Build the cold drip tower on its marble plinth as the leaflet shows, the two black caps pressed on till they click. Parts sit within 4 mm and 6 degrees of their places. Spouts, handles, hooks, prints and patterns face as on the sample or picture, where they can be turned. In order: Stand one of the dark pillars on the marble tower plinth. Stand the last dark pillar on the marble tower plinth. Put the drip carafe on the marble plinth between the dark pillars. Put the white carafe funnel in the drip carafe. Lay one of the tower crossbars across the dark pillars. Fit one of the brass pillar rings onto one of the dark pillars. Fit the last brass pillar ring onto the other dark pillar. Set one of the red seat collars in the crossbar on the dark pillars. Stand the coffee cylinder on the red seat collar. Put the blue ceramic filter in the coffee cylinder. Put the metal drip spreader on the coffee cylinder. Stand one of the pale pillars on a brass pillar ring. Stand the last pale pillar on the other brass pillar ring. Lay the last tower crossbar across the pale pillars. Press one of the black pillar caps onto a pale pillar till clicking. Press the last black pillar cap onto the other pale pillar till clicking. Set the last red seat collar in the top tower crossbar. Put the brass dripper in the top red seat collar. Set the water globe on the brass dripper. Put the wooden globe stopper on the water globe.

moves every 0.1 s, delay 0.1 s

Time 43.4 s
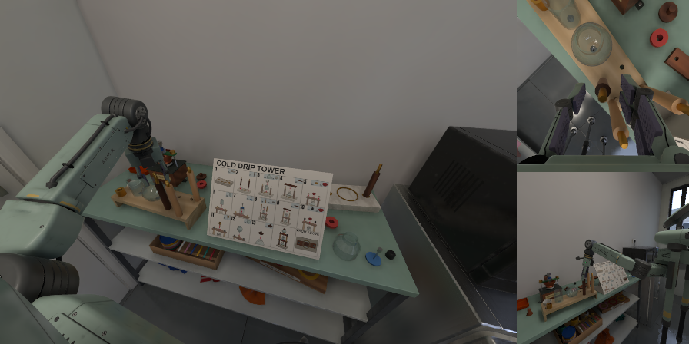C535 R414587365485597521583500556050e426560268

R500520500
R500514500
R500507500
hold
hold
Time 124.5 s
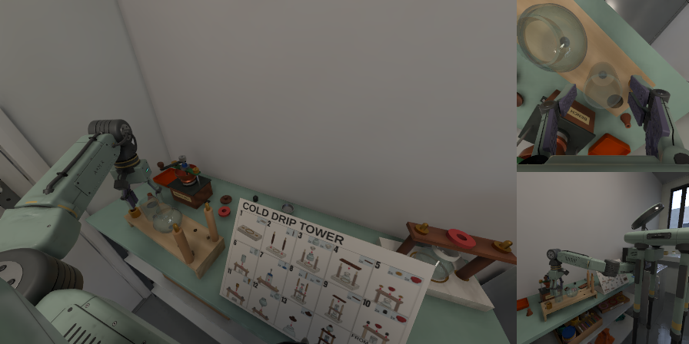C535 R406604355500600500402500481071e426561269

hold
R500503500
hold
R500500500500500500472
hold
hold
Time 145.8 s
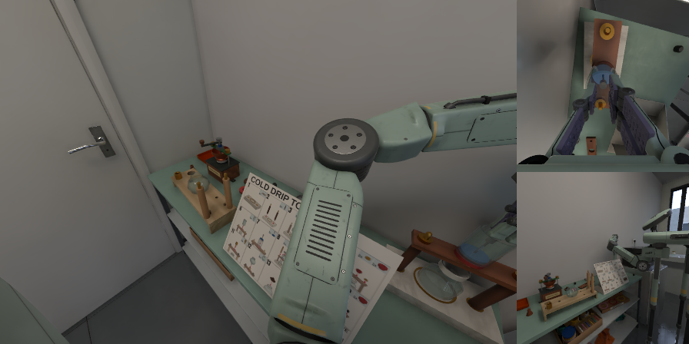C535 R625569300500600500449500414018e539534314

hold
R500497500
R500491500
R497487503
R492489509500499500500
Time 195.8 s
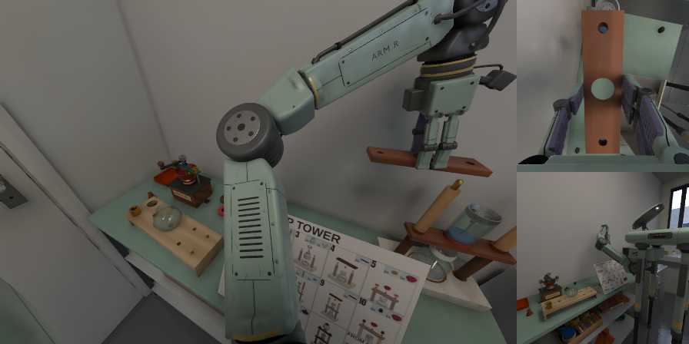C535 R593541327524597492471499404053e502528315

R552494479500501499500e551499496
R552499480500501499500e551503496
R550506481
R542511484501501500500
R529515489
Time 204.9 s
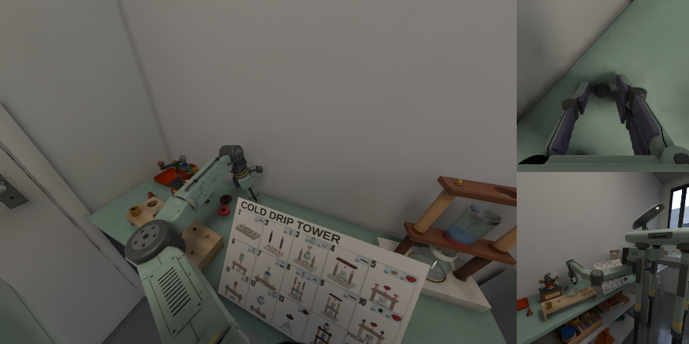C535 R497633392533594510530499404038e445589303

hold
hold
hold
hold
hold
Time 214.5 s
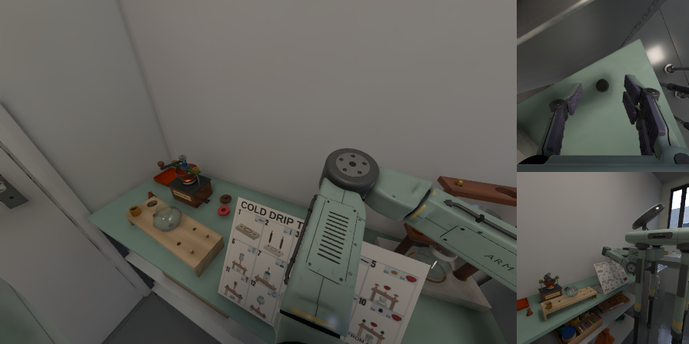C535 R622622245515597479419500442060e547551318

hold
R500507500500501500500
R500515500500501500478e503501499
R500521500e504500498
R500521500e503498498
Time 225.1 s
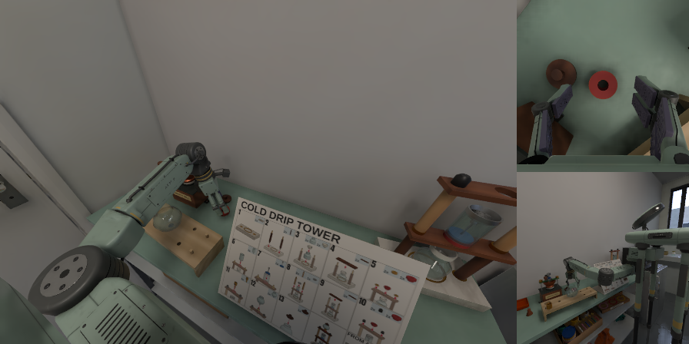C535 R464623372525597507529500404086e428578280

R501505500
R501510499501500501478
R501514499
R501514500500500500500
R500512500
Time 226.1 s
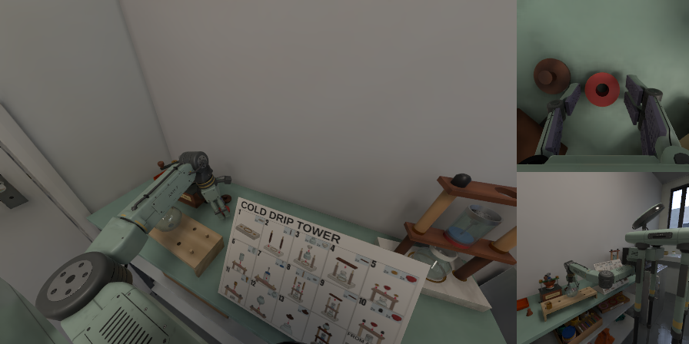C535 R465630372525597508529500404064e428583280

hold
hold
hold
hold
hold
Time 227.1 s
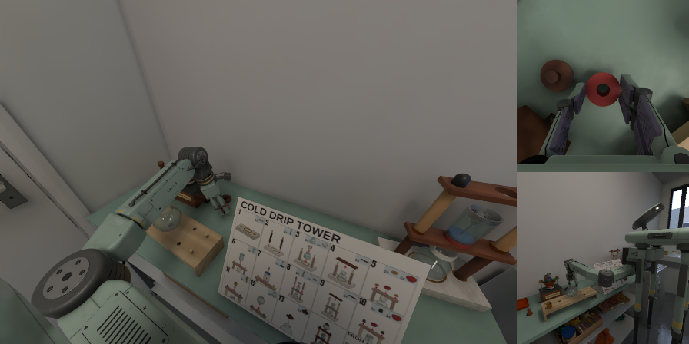C535 R465626372525597508529500404048e428580280

R526460490500503500500
R535461487500505500500
R541465485500506500500e505482507
R544467484499506499500e506482508
R545469483499506499500e507480508
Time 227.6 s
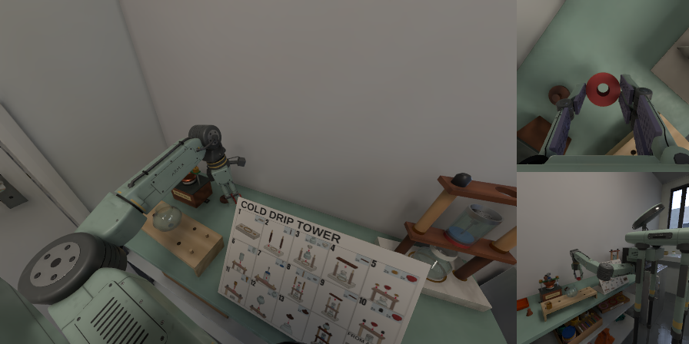C535 R481605365525597506522501402048e430570282

R546471483500507499500
R546471484500507499500
R547472483500507499500
R546472483500506500500e515481516
R547472483500506500500e517479516
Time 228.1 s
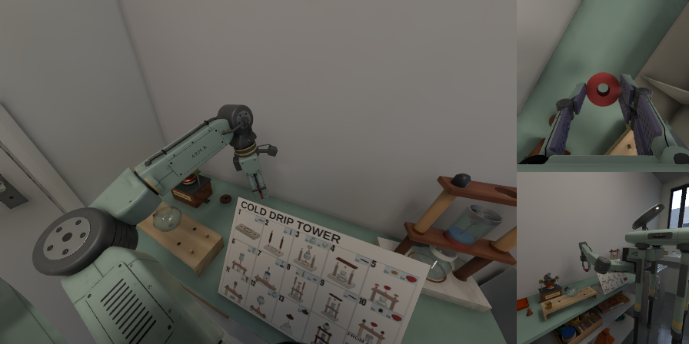C535 R506590356526597503510501401048e435561288

R547471483499506499500e519479517
R547471483499507499500e521480518
R546471483500507499500e523480518
R546471483500507499500e525480518
R546471483500506499500e527479517
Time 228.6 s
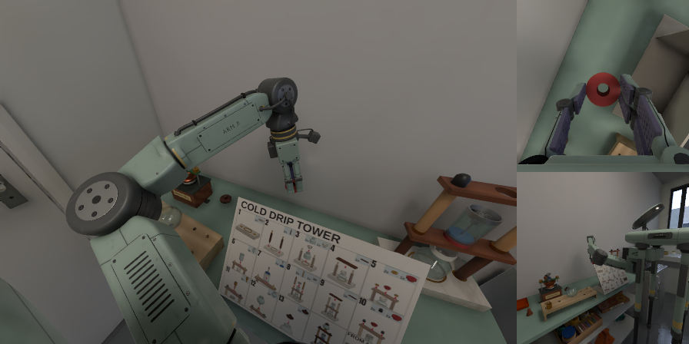C535 R530575347526597500498500400048e445550297

R546470484500506499500e530478517
R546471484500506499500e532478515
R547470483500507499500
R546470483500506499500
R545471483500506499500
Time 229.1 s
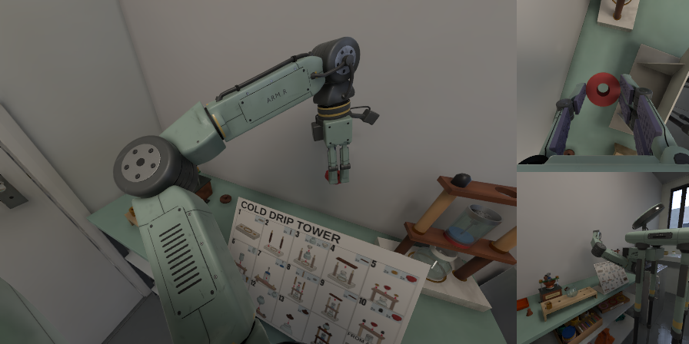C535 R554559339527596496487500401048e462538306

R547471483500506499500
R546472483500507499500e545490516
R547473482500507499500e548492515
R549475482500507499500e549488509
R550478483500507500500e550486503
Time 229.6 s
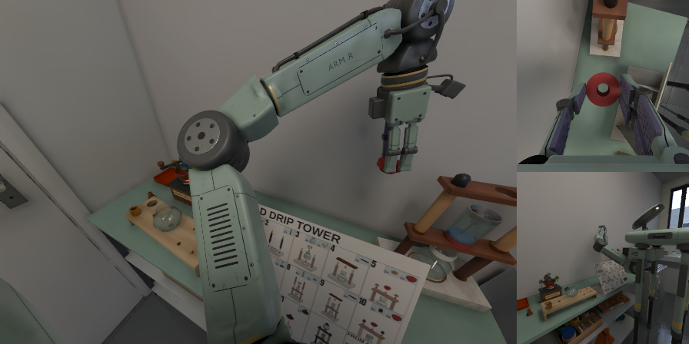C535 R579544329527596493475500403048e484531313

R550481482501507500500e555495506
R551486482501508499500e555499505
R552491482500508499500
R554496482500509500500
R553502482501509500500
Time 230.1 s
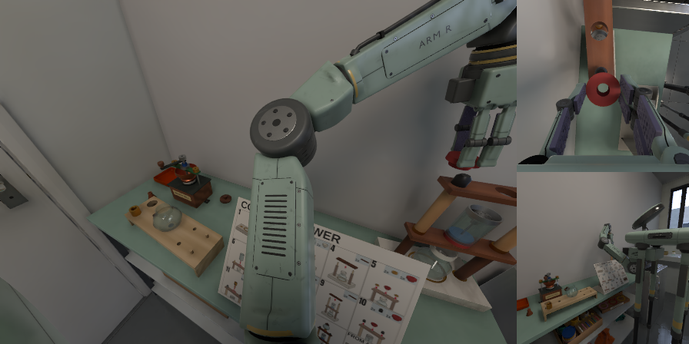C535 R606536320525596489461499408048e513527314

R549511484501509500500
R543517487501508500500
R530519492501506500500
R517516496501503500500
R506510499
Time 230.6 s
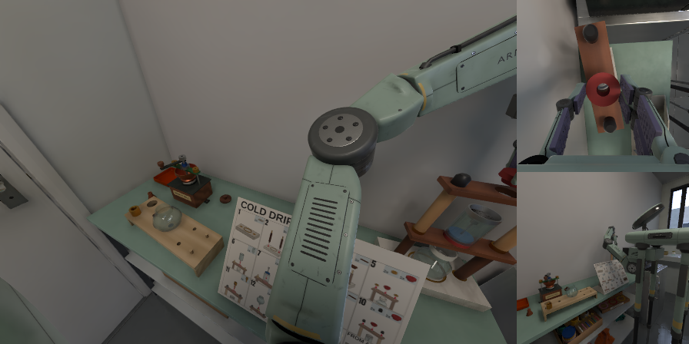C535 R627543313522597487449500414048e536529311

hold
R500500501
Re499497498
hold
hold
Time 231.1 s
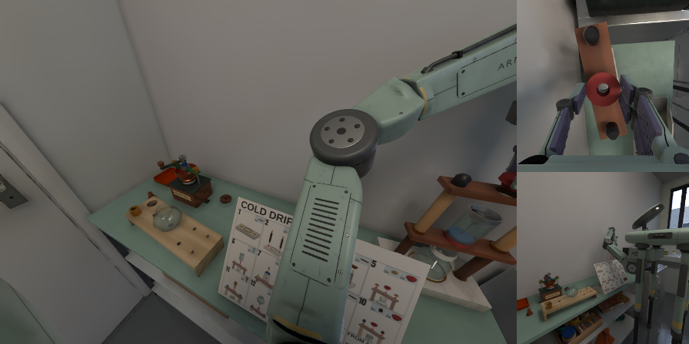C535 R628544313522597487449500414048e537530312

R500502500
R501506500
R501508500
R500509500
R499510500
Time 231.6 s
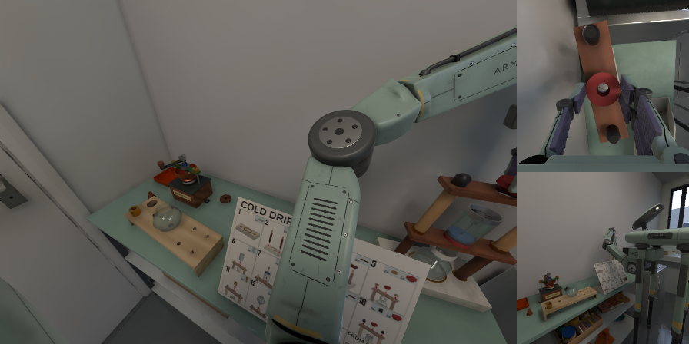C535 R629547313522597487449500414048e536531312

R500510500
R500506501
R500502500
hold
hold
R500500500500500500518
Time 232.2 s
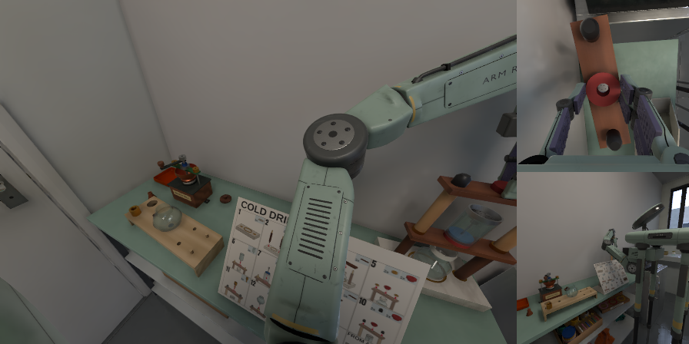C535 R628550313522597487449500414048e535533314

hold
hold
hold
hold
hold
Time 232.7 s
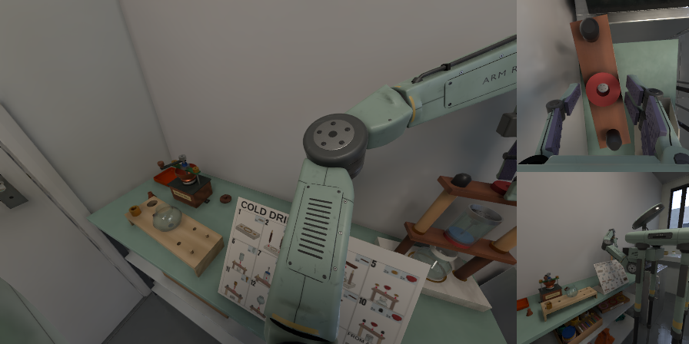C535 R628550313522597487449500414066e535533314

R500499500
R500492500
R500485500
R496484500500501500500
R490488502
R479493506500503500500e483496504
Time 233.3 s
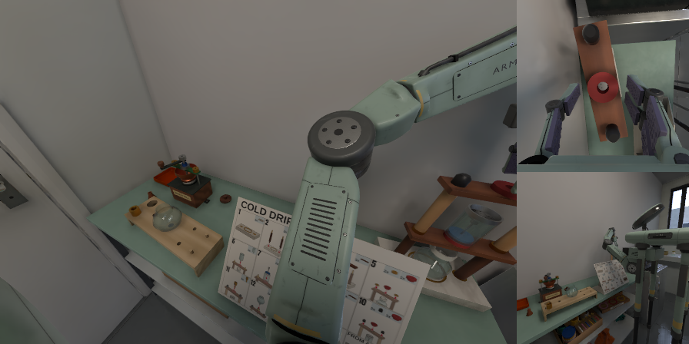C535 R628545313522597487448500414066e536531312

R467497510500505501500e471499508
R456501514500507501500e463503512
R450503517500508501500e458507513
R448505518500509501500e457510512
R447507518501509501500e459511510
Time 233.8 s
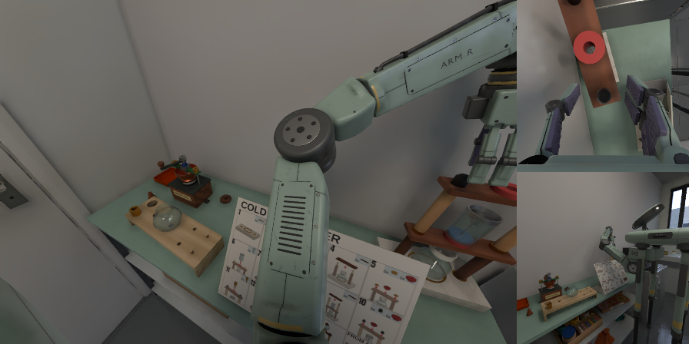C535 R610544319520597485440500420066e521532317

R447509518501510502500e459513508
R448510518501510502500e461514506
R448512518501510502500e461515504
R447513518501510503500e463516502
R448514517501511503500e462512498
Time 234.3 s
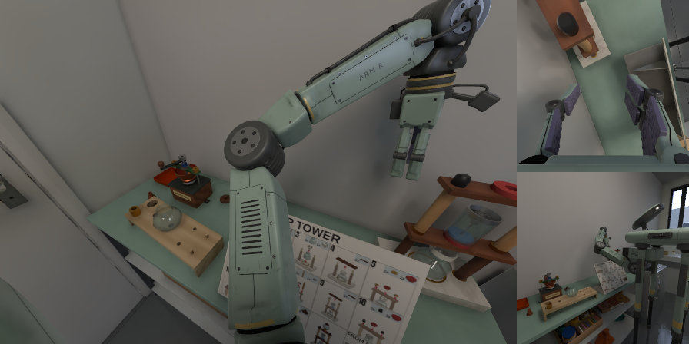C535 R582549328516597485428501431066e499538321

R450516517502511502500e460506493
R450517517502511502500e459503489
R449519517502512503500e460504487
R450520517503512503500e463505487
R452520517503512502500e465507486
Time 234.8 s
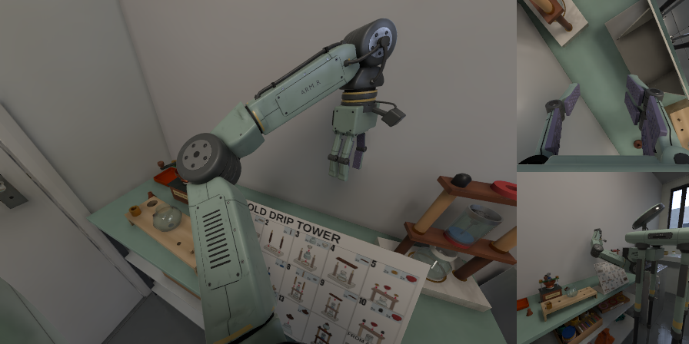C535 R555557337510598486415501447066e477543317

R451520516503512502500e466506484
R450521516503513502500e465499477
R451521515503513502500e466493472
R451521515503512502500e469500475
R450521515504513501500e471504477
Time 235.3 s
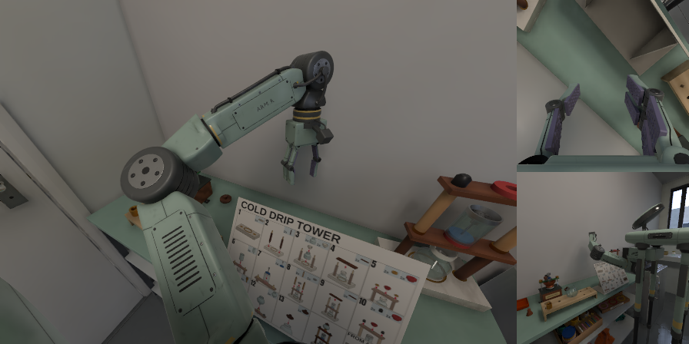C535 R530568346504599489405500468066e458544306

R450521515503513501500e472505476
R450519513503512501500e475507478
R449519512503512501500e477504475
R449518512502512501500e479506477
R449516512502512501500e481509480
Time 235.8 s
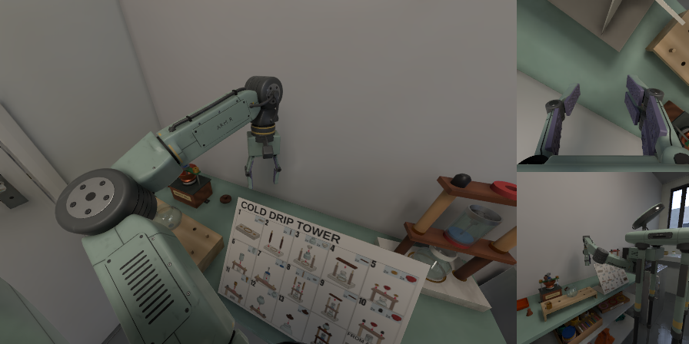C535 R506578352501600494401500488066e444547294

R448515511502512500500e483503478
R448515510501512500500e486502479
R447513509500512501500e488508485
R446513509500513501500e489511488
R447511508499512501500e493499486
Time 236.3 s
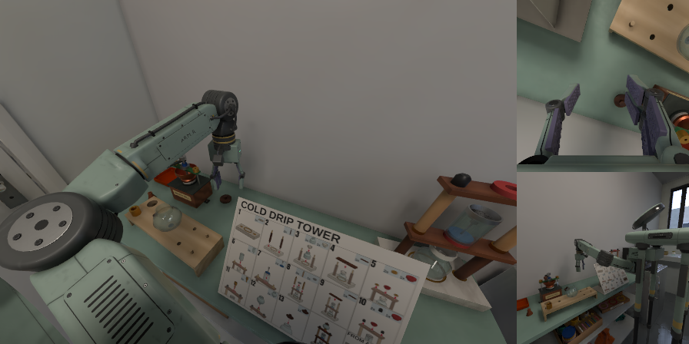C535 R475587359500600496401500512066e435551284

R447510506499512501500e495497489
R445509505498512501500e496501493
R444509505497513501500e497506498
R446506503496513502500e499506501
R445505501495513503500e501504504
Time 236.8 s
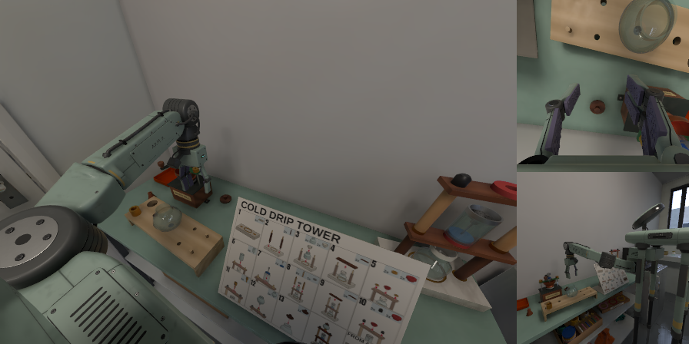C535 R447593362498600493406501534066e433552279

R445504500494513504500e504501508
R443504500494513505500e505501511
R444503499493514505500e508499513
R446504497492514506500
R444506497492514508500
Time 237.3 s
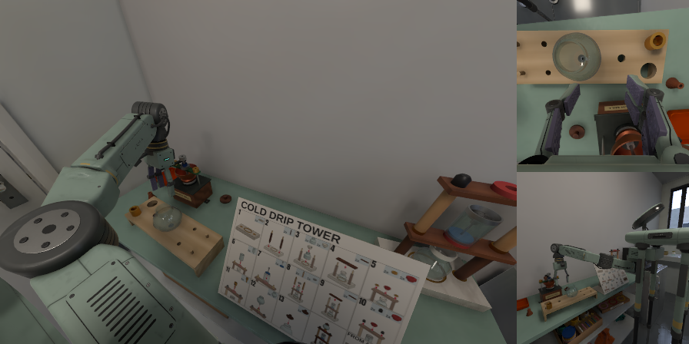C535 R417595362490598484416501555066e435553284

R445509497492514509500
R452515497492513509500
R462519498493511508500
R475518500495508507500
R486515501496505505500
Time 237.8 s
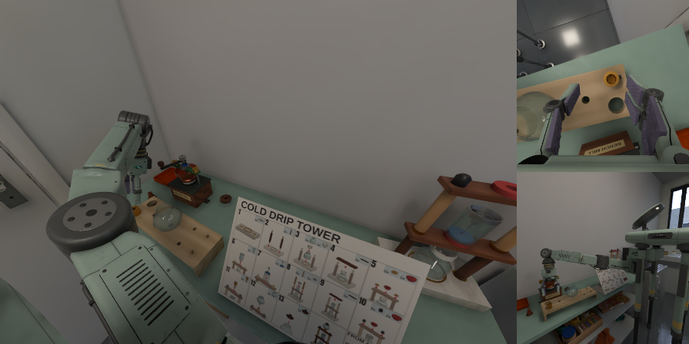C535 R391601359474593474431501572066e438557291

R496509502
R499504501500501501500
hold
hold
R501506501e500498499
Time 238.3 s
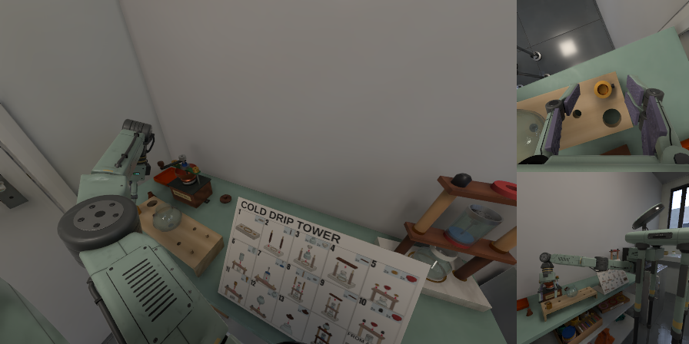C535 R387605359468591472434500575066e438560292

R500512500500500500479e498502498
R499516500e497506498
R499517500
R501516501
R501513501
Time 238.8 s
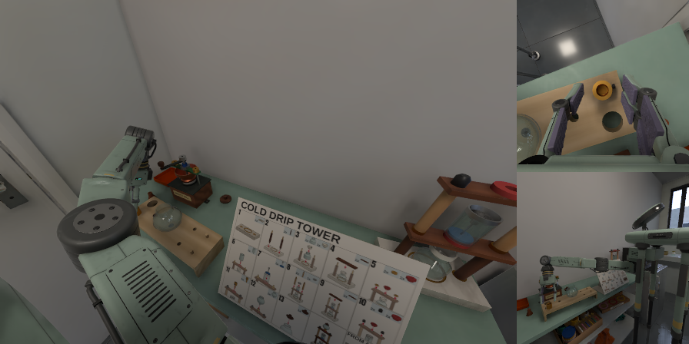C535 R387610359468591472434500575055e437561292

hold
hold
R500500500500500500472
hold
hold
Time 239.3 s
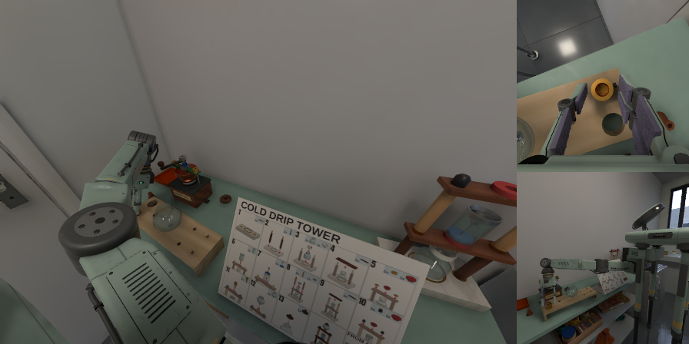C535 R387615360468591472434500575044e437563291

hold
hold
hold
R500499500
R500491500
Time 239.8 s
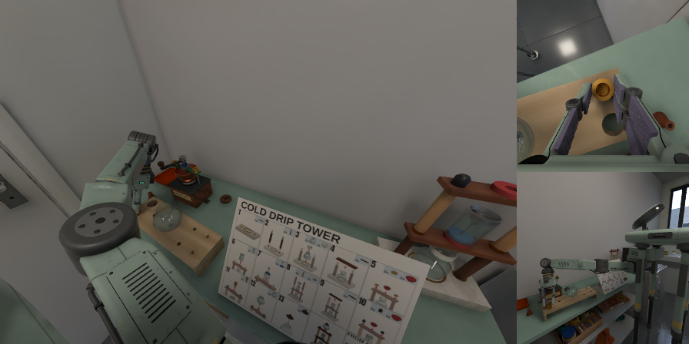C535 R387615360468591472434500575030e437563292

R500482500
R500475500
R500473500
R501474499
R503475500500499500500
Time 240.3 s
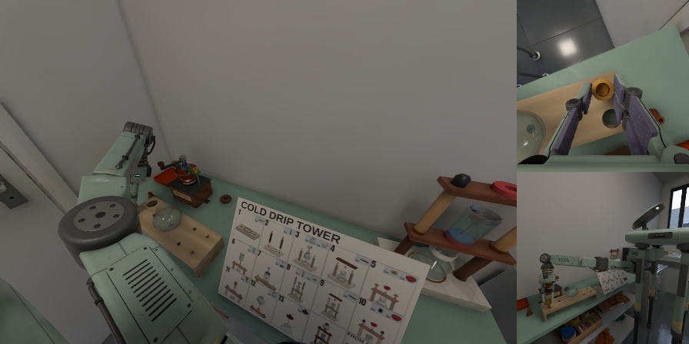C535 R387606360468591472434500575030e438560292

R512480501502497498500
R524486504504495496500e501489495
R539490504506493494500
R550492504508490492500
R555495504508489492500
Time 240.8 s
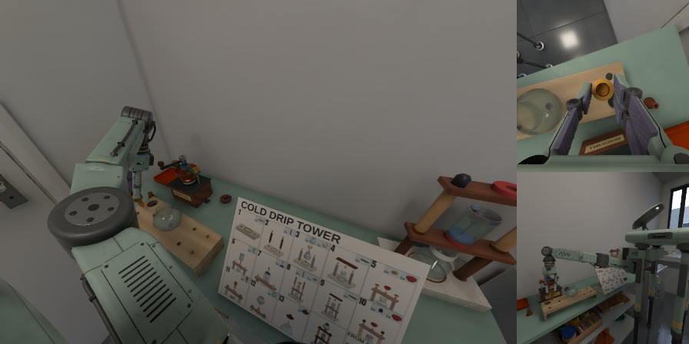C535 R397596361474594475429499571030e439554290

R557496503508488492500e491498484
R559497501508488493500e491498484
R559496499507488494500e493499486
R558496498506488495500e495500490
R558496497505488495500e496499492
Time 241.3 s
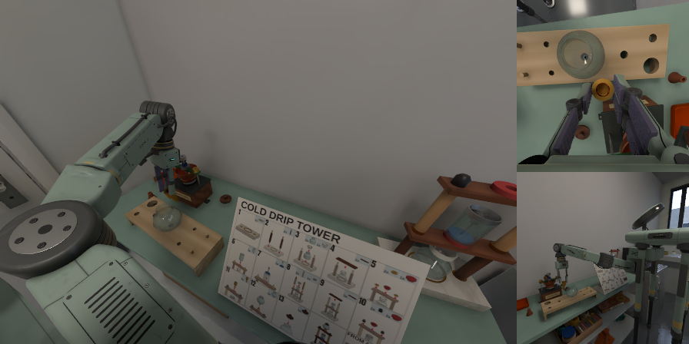C535 R427594362489598486417498555030e434553282

R559496494504489496500e497499494
R558496492503489497500e500496498
R558496491502488498500e502495500
R557495490501488499500e504493502
R556493488500489499500e507491506
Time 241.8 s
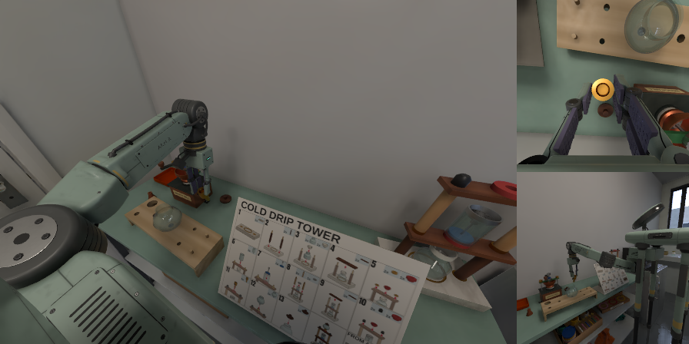C535 R457592358496600492407499536030e433551279

R556492486499489499500e509489508
R556491485498489499500e511488511
R555490485498489500500e513486512
R555489484497489500500e514491516
R555487483497489500500e515494519
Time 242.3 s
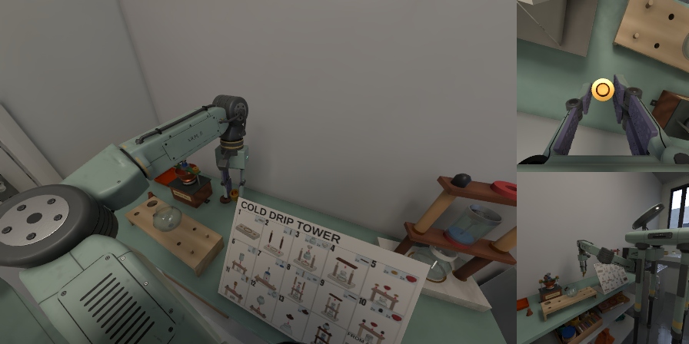C535 R486588351497599490402499517030e438545284

R553485482497489499500e517495520
R553482481496489499500e519495521
R551481481495489499500e520497523
R551478481495488499500e523492521
R549476480496488499500e524485515
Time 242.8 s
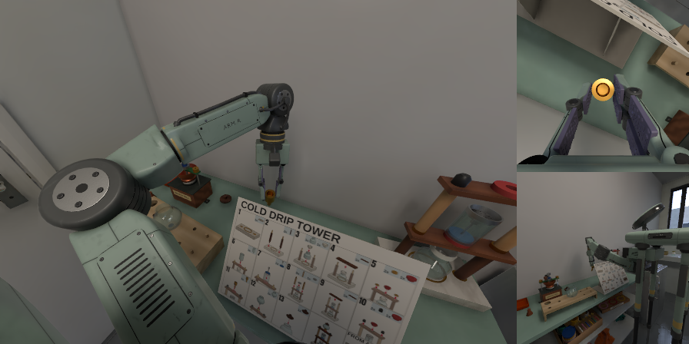C535 R513580341500599483400500497030e447541294

R549474480496488499500e525488516
R549473480495489499500e527492519
R547473480495489499500e528496521
R545471481495489498500e528498520
R546470480496488498500e530500521
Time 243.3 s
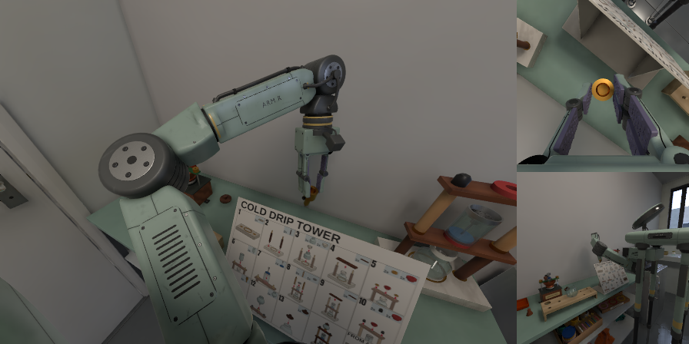C535 R539566331505597476403499477030e461536303

R545470481496488498500e532501520
R545470482496488498500e535500519
R546470482495488498500e538500518
R547471482496489498500e539499515
R548471483497489497500e541498513
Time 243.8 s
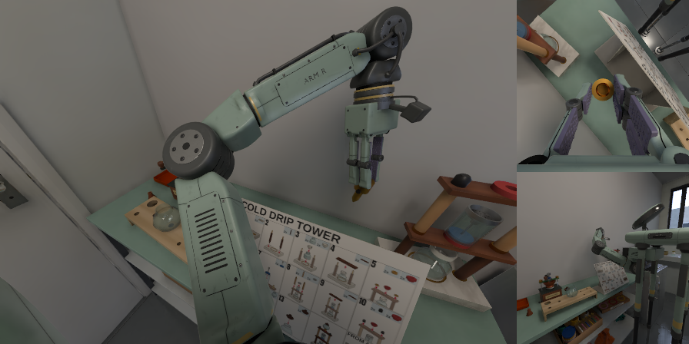C535 R563550321513595471410499457030e479536314

R548472485497488497500e543498511
R550474486497487497500e544495506
R552476488497487498500e546495503
R552478489498488498500e545491498
R553480491498488497500e546492496
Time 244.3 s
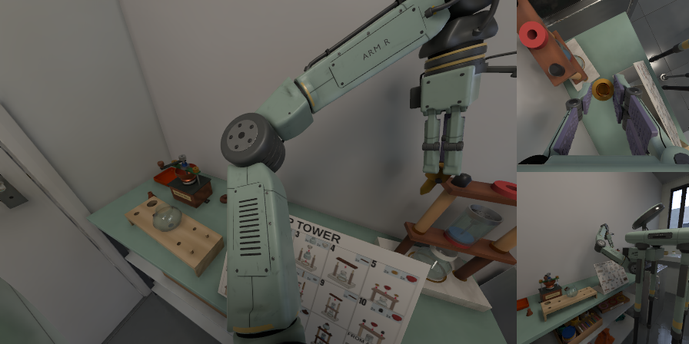C535 R589536313523592469421499438030e503533318

R554484494499488497500e547494494
R555488498499488498500
R553493502500489499500
R548498506500490499500
R535502509501493499500
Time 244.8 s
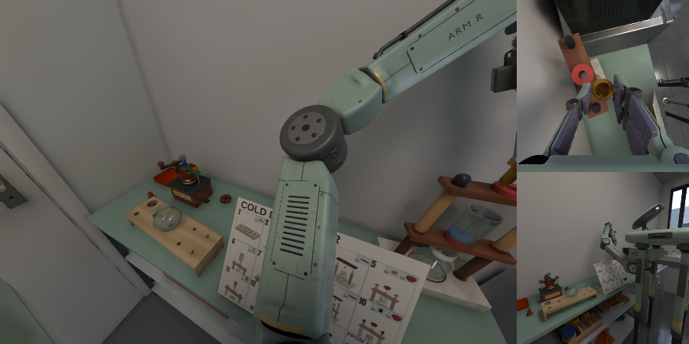C535 R617529310531591472436499423030e528529314

R522505509501495499500
R510504506
hold
hold
hold
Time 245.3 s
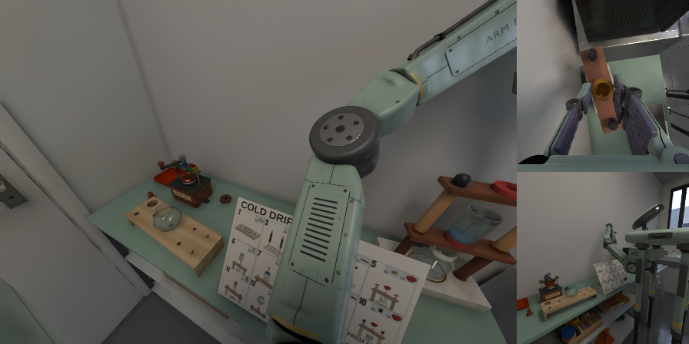C535 R628530313534591475442500419030e537529311

hold
R500502501
R500505501
R500507501
R500508500
R500512500
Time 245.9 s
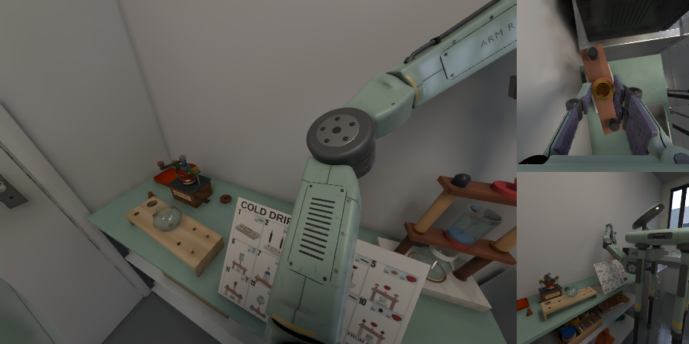C535 R628531314534591475442500419030e536530312

R500516500e490506507
R499519500
R499520500
R500517500
R500513500
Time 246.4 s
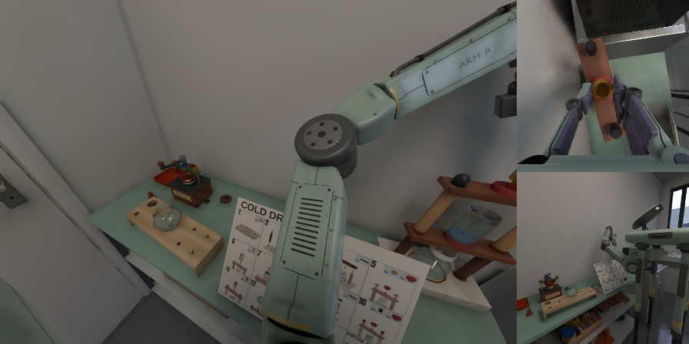C535 R628540314534591475442500419030e532534316

R500506500
hold
R500500500
hold
R500500500500500500517
hold
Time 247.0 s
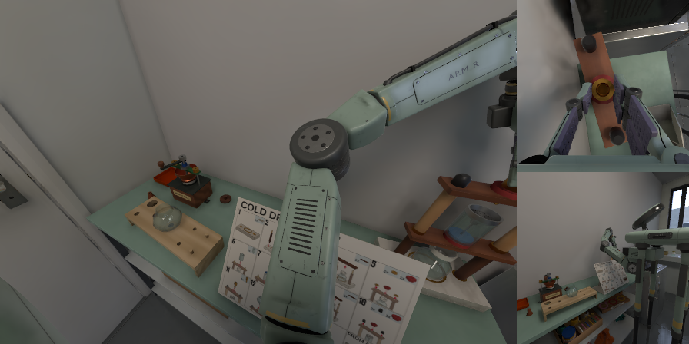C535 R628544314534591475442500419030e531536317

hold
hold
hold
hold
R500498500
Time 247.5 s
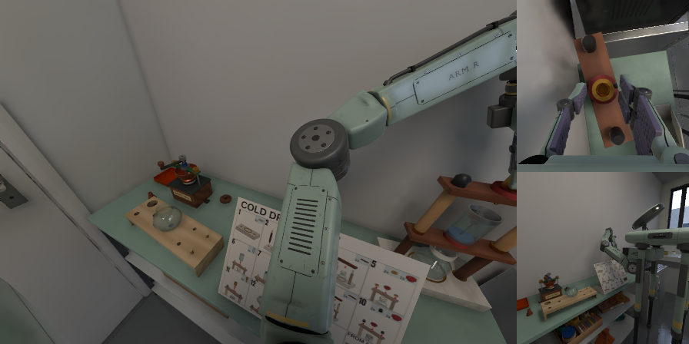C535 R628544314534591475442500419047e531536317

R500491500
R500484500
R499484500
R498487500
R490493501501499500500
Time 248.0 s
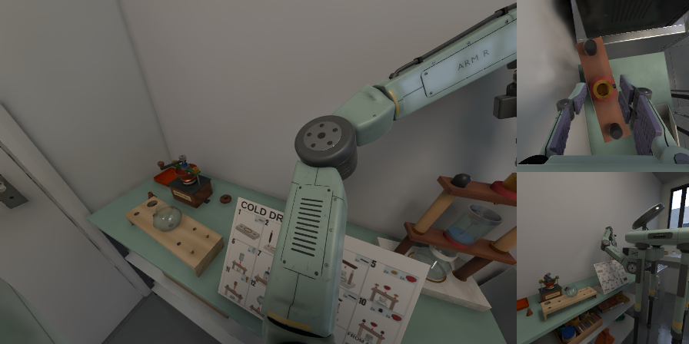C535 R628539314534591475442500419047e533534315

R481499503500498499500e477499505
R467505506500497499500e461504511
R456507508499496499500e452507513
R451508508499496499500e447509511
R447509508499495500500e445511507
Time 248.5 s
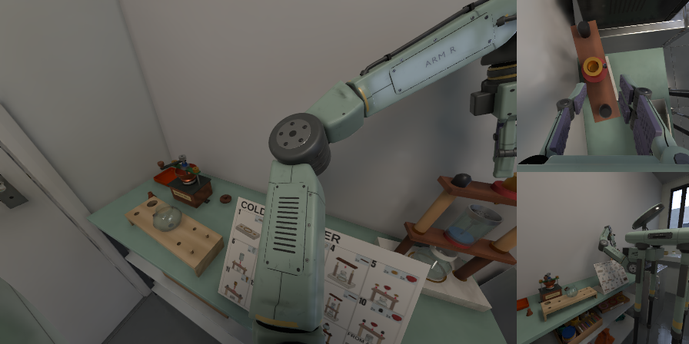C535 R615539316537590477445501416047e518534319

R445510509499495500500e444514505
R445511509499495500500e446516502
R446511508499495499500e447517498
R447511508499496499500e450518495
R446511509499496500500
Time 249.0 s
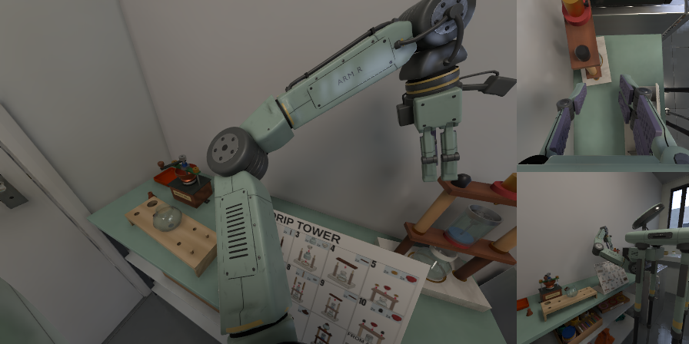C535 R587544320541589480454501411047e489541320

R445512509498496500539
R446513509498495499500e450515482
R446514509499495499500e448511475
R445513509499496500500e452511473
R447513509499496500500e456507469
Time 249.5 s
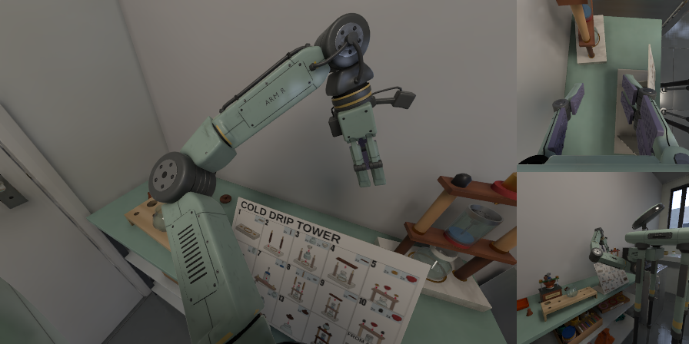C535 R559551325544588482462501408058e463550312

R447514509499496499500e459510468
R448513508500496499500
R446513509499496499500e469520474
R447513509499496499500e470510467
R448514509499496499500e473509467
